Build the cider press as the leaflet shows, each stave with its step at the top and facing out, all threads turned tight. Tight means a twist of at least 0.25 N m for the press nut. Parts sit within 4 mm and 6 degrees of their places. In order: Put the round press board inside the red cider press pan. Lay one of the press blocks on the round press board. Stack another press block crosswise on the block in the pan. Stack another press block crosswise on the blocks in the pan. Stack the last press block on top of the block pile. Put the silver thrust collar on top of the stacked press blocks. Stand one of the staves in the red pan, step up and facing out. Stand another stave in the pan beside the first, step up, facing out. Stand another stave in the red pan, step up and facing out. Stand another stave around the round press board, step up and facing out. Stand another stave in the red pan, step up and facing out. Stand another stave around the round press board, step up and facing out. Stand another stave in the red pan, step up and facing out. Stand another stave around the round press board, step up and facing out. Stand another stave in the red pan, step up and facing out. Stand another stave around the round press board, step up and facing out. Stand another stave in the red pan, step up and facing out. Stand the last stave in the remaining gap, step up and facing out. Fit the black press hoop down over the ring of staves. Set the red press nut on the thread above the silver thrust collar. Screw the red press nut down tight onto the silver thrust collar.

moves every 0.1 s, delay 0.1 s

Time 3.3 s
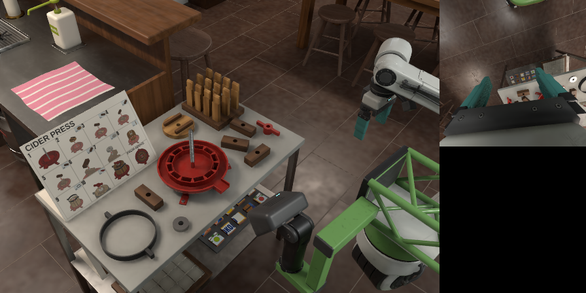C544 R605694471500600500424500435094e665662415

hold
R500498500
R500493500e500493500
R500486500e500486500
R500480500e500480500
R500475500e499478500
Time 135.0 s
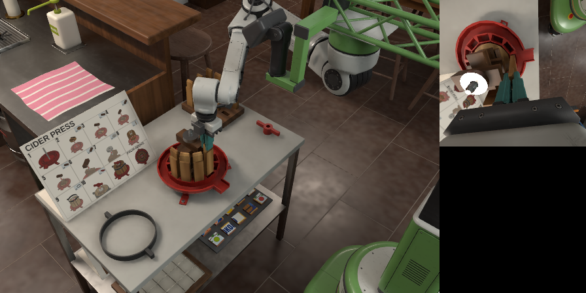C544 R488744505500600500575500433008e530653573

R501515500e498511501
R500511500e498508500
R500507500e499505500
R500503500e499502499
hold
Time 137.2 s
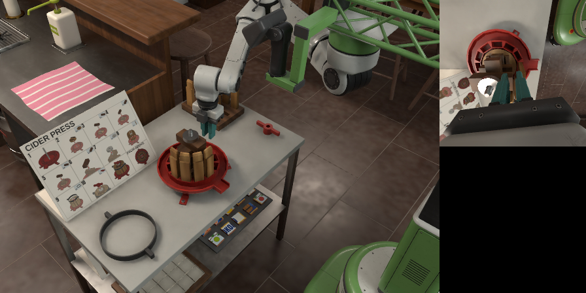C544 R490740518500600500586500450017e540649580

R505508565500473500500e539499520
R505508565500473500500e538501518
R505507564500473500500e533503514
R505507565501473500500e531502512
R505508565501473500500e527505510
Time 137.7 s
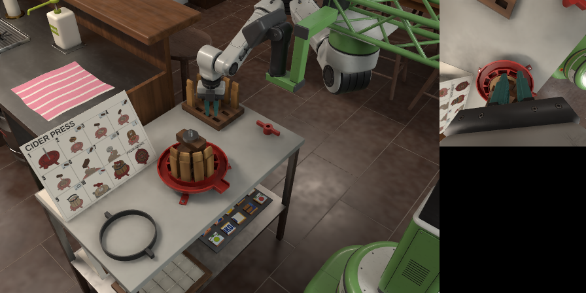C544 R492744553500600499600500496020e561649591

R505508565500472500500e525509509
R505507564500472500500e520510507
R505507564501473501500e517511506
R505507563501473501500e512513505
R505507558500476500500e507512503
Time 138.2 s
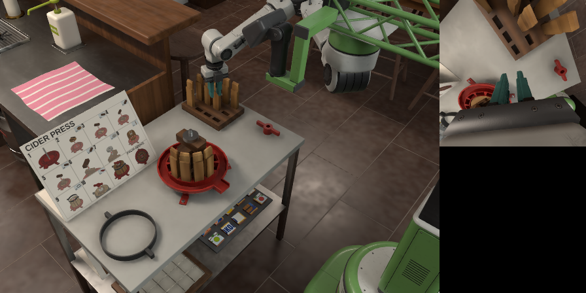C544 R494747584500600499592500540020e573654596

R503506549500479500500
R502504537501484500500
R502502526501489501500
R501501514500493501500
R501500507500496500500
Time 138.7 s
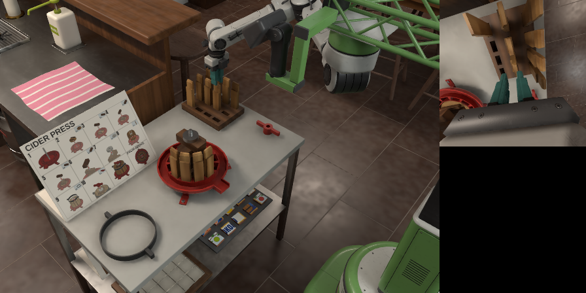C544 R496751611500600499570500571020e575660597

R500500503
hold
hold
hold
hold
R500505498
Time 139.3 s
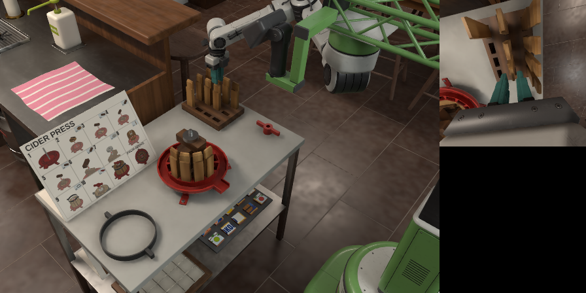C544 R496751614500600499568500574020e575661597

R500511498500501500500
R499517498e496509500
R500519499500500501480e497508500
R500514499e499506500
R500508499
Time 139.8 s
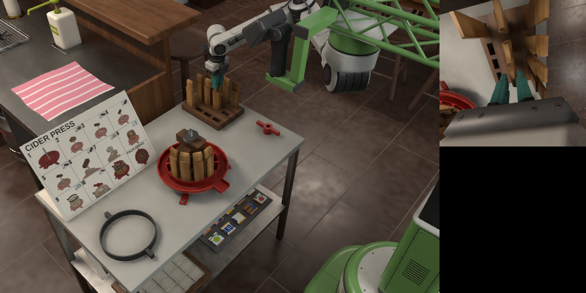C544 R496759613499600499568501573020e574664597

hold
hold
hold
hold
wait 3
R500493500
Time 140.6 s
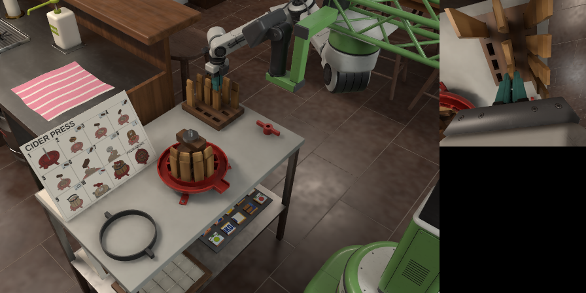C544 R496760613499600499568501573008e573666597

R500483500
R499469499500501500500
R497457495e502473498
R490452486500502499500e496468495
R481455474500504500500e488471493
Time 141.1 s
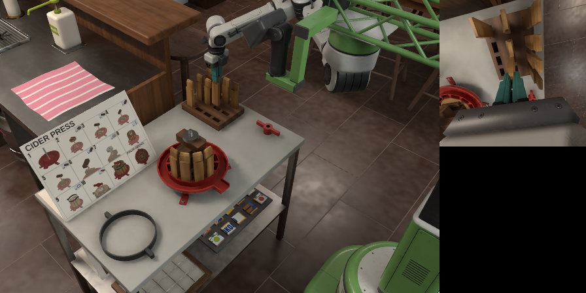C544 R495748612499600500569501573008e575659597

R470469461500506500500e476480491
R463484452500508500500e468491490
R459496448500509500500e461498488
R459502447500509500500e457501485
R459504446500508500500e456502482
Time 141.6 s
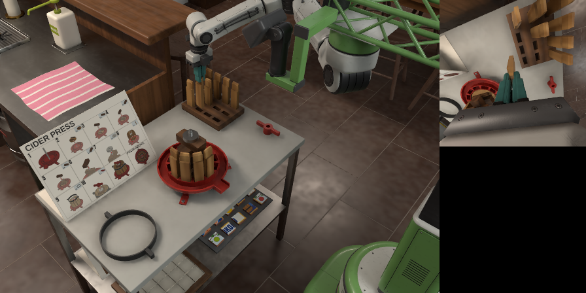C544 R477734588499600500578500563008e562650592

R459504446500508500500e454505479
R459504445500509500500e457507477
R461504444500509500500e457508474
R467503441500509501500e461505473
R474503438500509501500e465502472
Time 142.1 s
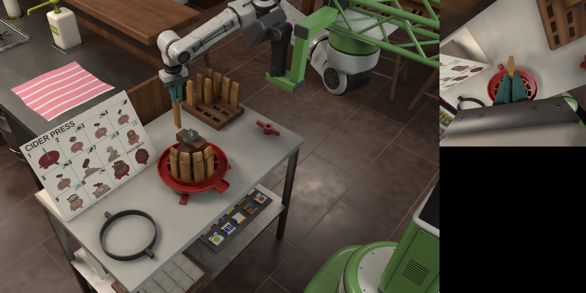C544 R458737562500600500586500551008e538652580

R484504435500509500500e470501473
R492504434499508500500e473500474
R501503437499508500500e480497478
R507502443500507500500e484497481
R509502456500505500500e489498486
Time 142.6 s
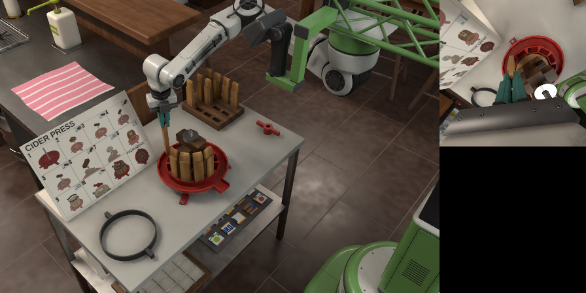C544 R451739525500600500594500535008e523652566

R507501469500503500500e492497489
R505500483500502500500
R503500491
hold
hold
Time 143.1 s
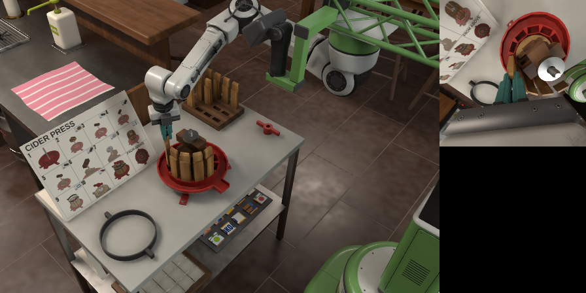C544 R454740512500600500595500531008e519651561

R500499500
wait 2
R500504499
R501510498
R501514498499501500500
R501515499
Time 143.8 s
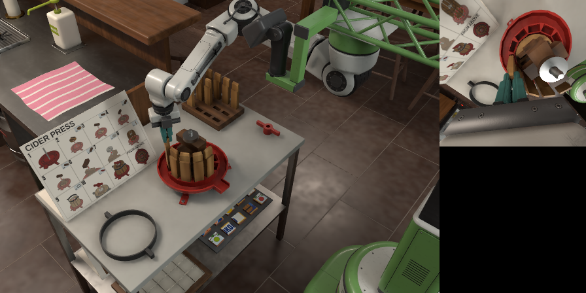C544 R454742512500600500595500531008e518653560

R500516500
R500515499
R500512499e498504498
R500507500
hold
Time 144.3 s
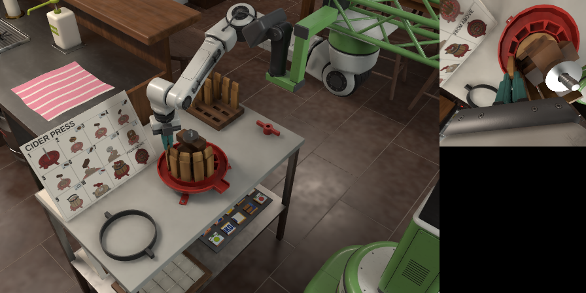C544 R454750512500600500595500530008e517658560

hold
R500500500
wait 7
R500499500500500500510
R500500500500500500509
hold
hold
hold
hold
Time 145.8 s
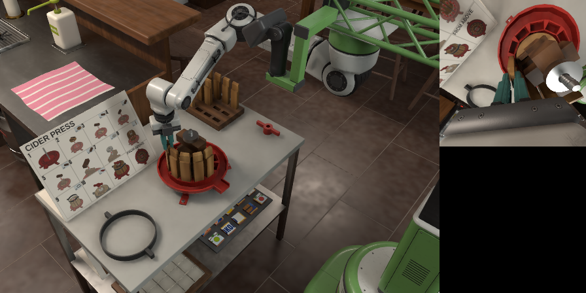C544 R454750512500600500595500530017e517658560

hold
R501496500
R501490500
R501482502500501500500
R501476504500503500500
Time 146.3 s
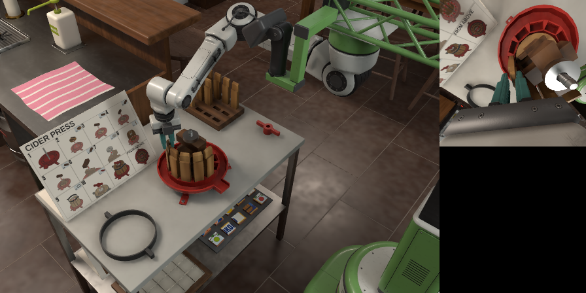C544 R454749512500600500595500530017e517657560

R502478513500509500500e509484507
R503485526500518500503e513486512
R506494542500529500500e518489518
R507501554500537500500e522493522
R508505561500543500500e523497523
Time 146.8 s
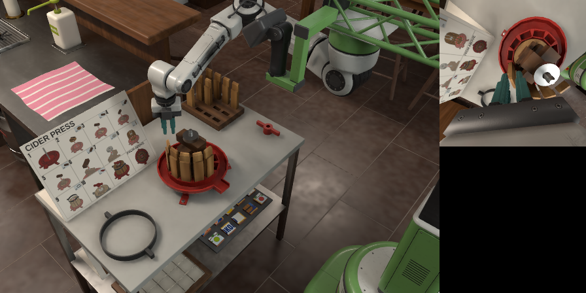C544 R455740523499600500600501504017e523650566

R508507565500546500500e523499522
R508507567500546500500e522500520
R509508567500546500500e521502518
R509508566500547500500e517504515
R509508567501547499500e515505512
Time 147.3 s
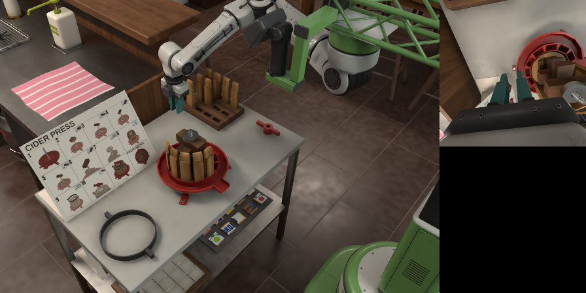C544 R459743557499600500571500429020e536649577

R509508567501547499500e513509511
R509508567500547500500e509510509
R509508566500546500500
R508507565501545500500
R507507559501541500500e498518502
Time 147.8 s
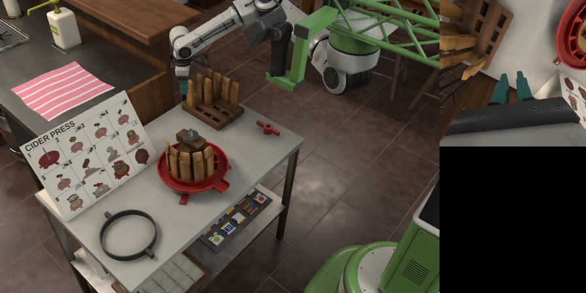C544 R464748593500600500491500400020e542654583

R506506550501535500500e494517499
R505504538500527500500e494514497
R503503528500519500500
R502501518501512500500
R501501509501506500500
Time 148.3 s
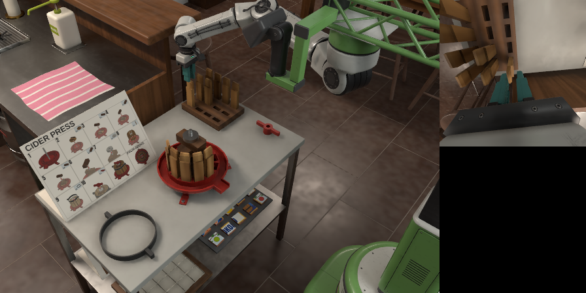C544 R467751616500600499439500421020e539663582

R501500503501503500500
R500499501
hold
hold
hold
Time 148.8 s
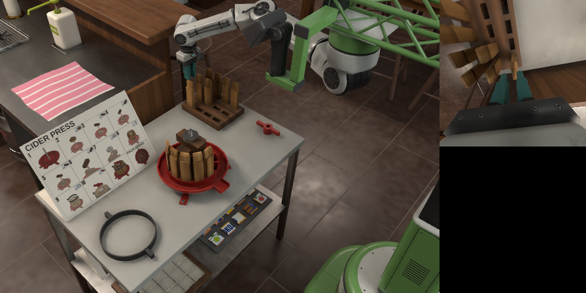C544 R467751620500600500432501427020e539664582

hold
R500501500
R500506499
R499512499
R499517499499500501500
R499519499499500501480
R500514500
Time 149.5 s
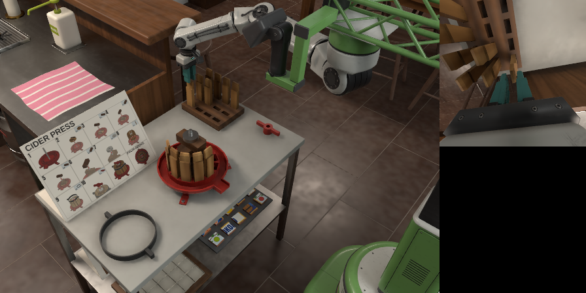C544 R467756620500600500432500427020e538668582

R500508499
hold
hold
hold
hold
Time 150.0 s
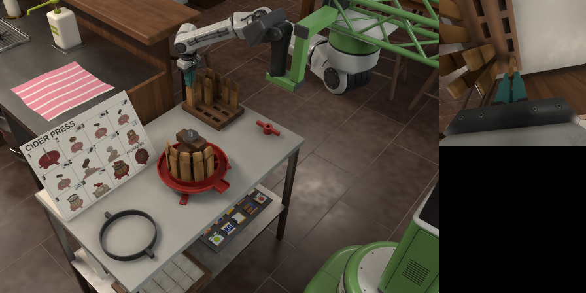C544 R467760620500600500432499427009e538671581

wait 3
R500493500
R500485500
R501471500500499500500e505477502
R503460497500497500500e509467504
R509456491500493500500e518460507
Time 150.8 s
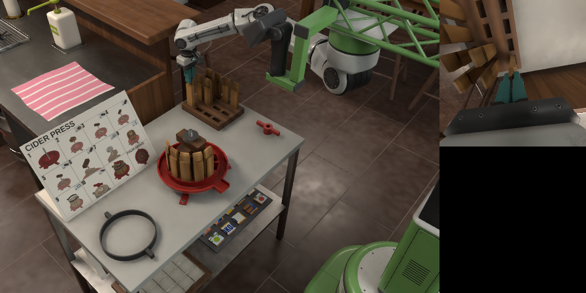C544 R467756620500600500432500427008e539666582

R516462484500488500500
R521473473500480500500
R525483461499473499500
R525491450499467499500e534480510
R522494442499464500500e530487509
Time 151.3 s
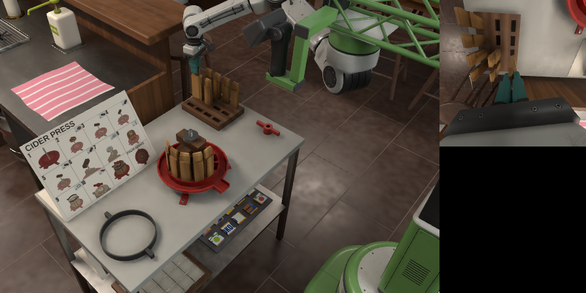C544 R475737608500600500456500410008e553646587

R520497437499463500500e526497509
R518498435500462500500e516498505
R517500435500462500500e508496501
R516500435499462500500e504506503
R517500436499463499500e499510503
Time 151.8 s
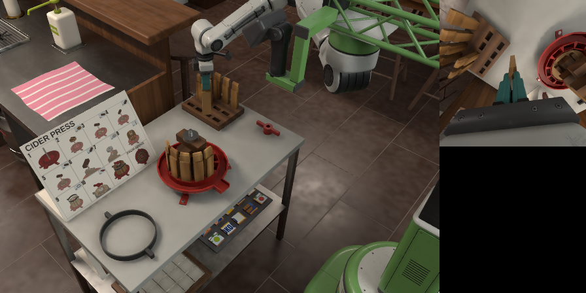C544 R486735576500600501523501403008e564642590

R517500437500463499500e492505499
R516500436500463500500e486499495
R516500437499464500500e482499493
R515500443499467500500e480499492
R513500451500471500500
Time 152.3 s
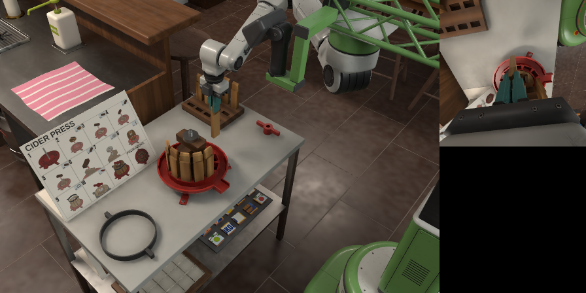C544 R494735545500600501576501435008e559643589

R510499462500478500500
R506500471499484499500
R499504476499489499500
R491507477500493500500
R487509479500496500500e475508488
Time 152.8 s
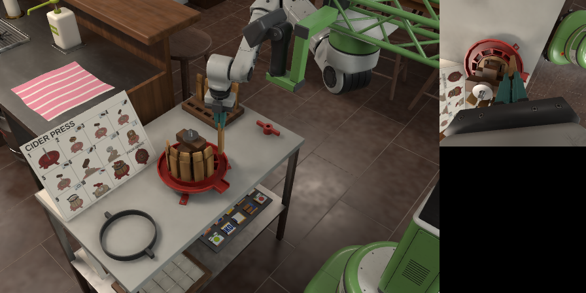C544 R499736522500600500597500474008e549645585

R487509482500497500500e478508489
R491506489e486505492
R495502494
R498500498
hold
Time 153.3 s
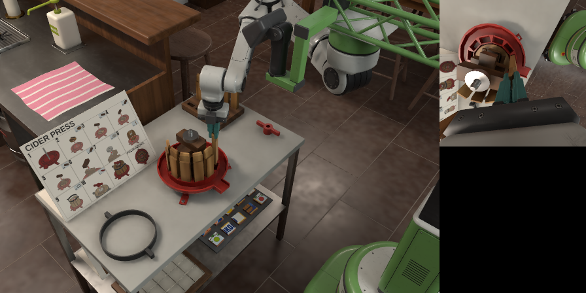C544 R494740515500600500598500479008e539648580

hold
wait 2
R500505499
R501510499500499500500
R501514499
R500515500
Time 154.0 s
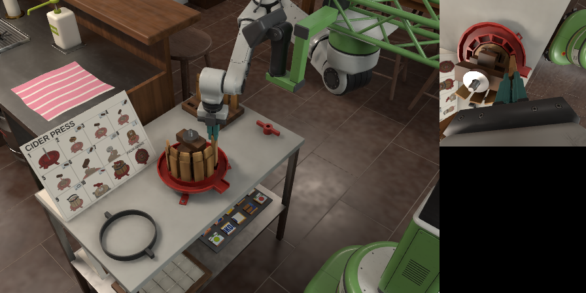C544 R494742514500600500598500479008e539650580

R500516500
R501515500
R500511500
R500507500
hold
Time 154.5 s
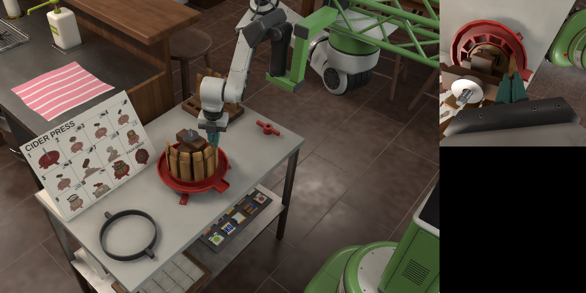C544 R494750514500600500598500480008e537656580

hold
hold
R500500500500500500510
R500500500500500500509
hold
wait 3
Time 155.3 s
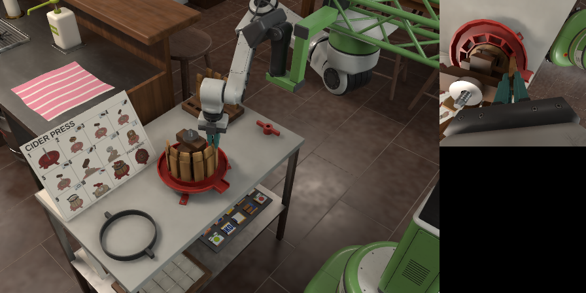C544 R494751514500600500598500480016e537657580

R500496500
R500490500e501490499
R500483501e503484499
R500477503500499500500e507481501
R500478513500497500500
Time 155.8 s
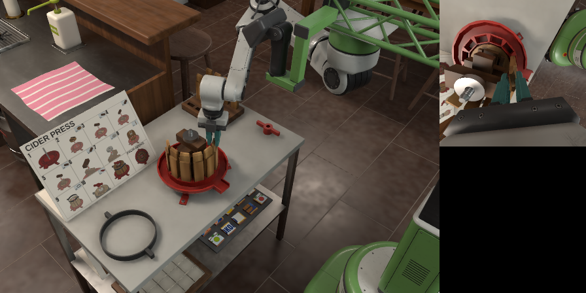C544 R494747514500600500598500480017e538654580

R499484527500493500500
R498492542500488500503
R497499554500485500500
R496504561500483500500e534497517
R496507564500482500500
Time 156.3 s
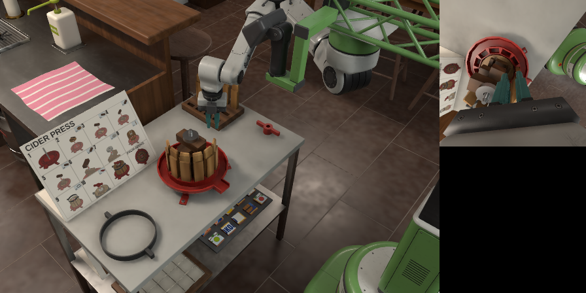C544 R493740531500600500600500496017e550648586

R496507564500482500500
R497508564500483500500
R496508564500482500500e519506508
R496508563500482500500
R496507564501482500500
